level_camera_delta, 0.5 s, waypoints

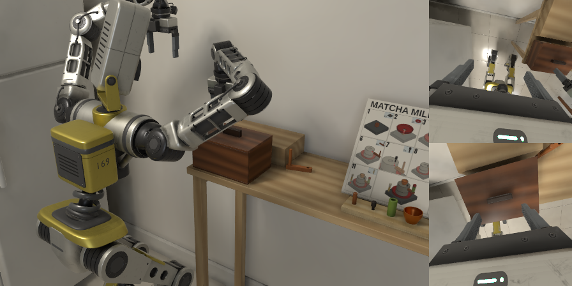R 40 528 1410, 9 99 12, 81 0 -58, 88. L -186 375 1628, 0 100 0, 77 0 -63, 110. Base. Camera 733, 0 41 91, 100 1 0

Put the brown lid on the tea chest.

R490485485499500500500 L500500500 B500500500
